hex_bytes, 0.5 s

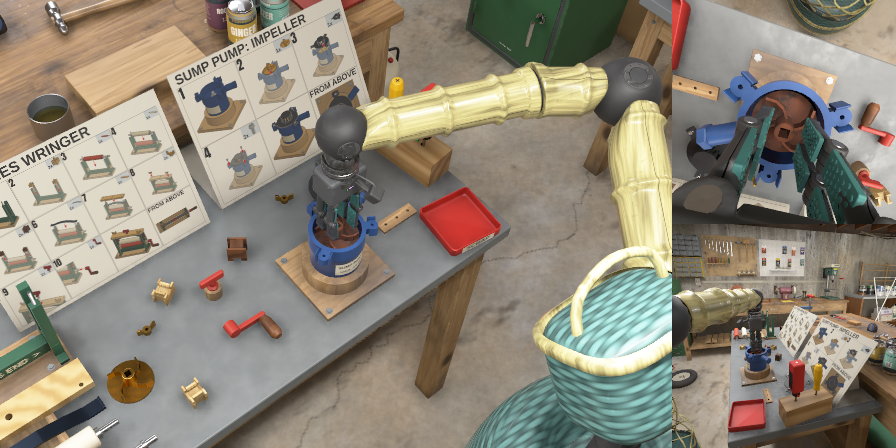R 39 1203 897, 0 100 -1, -78 0 -63, 34. Base. Camera 1371, 2 80 59, 100 -3 0

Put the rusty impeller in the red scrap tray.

80B8038B3800800800B25800800800
